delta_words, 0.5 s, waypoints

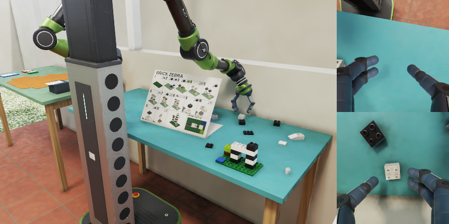R 400 526 1419, 0 100 0, -83 0 56, 50, tips 0 -34 145, 12 33 147, -12 33 147. L -345 444 1488, -1 100 0, -78 0 63, 50, tips 0 34 145, 12 -33 146, -12 -33 146. Base. Camera 581, -1 35 94, 100 2 0

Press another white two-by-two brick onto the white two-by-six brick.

R right 1 down 30 near 2 close 13t500508500i500493500m500493500 L right 0 open 1t500500500i500500500m500500500 B500500500
